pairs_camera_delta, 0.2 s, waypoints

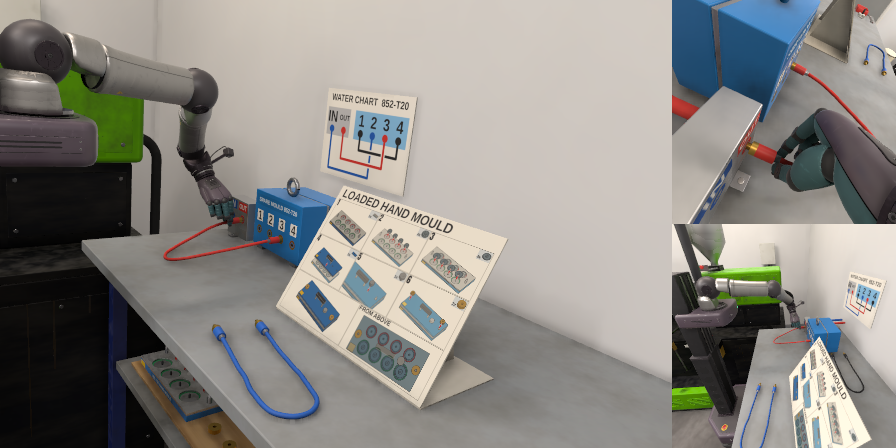R -319 -10 1560, 10 89 44, 61 29 -73, 0, tips 15 37 125, 16 58 126, 6 44 74, -10 40 66, -21 39 59. Base. Camera 464, 11 -96 -24

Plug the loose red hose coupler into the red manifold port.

position x=+0 y=+0 z=+0 thumb thumb_x=+3 thumb_y=+27 thumb_z=-11 index index_x=+5 index_y=-26 index_z=-11 middle middle_x=+0 middle_y=+0 middle_z=-3 ring ring_x=+0 ring_y=+0 ring_z=-2 little little_x=+0 little_y=+0 little_z=-2 | base forward=+0 left=+0 turn_left=+0.0
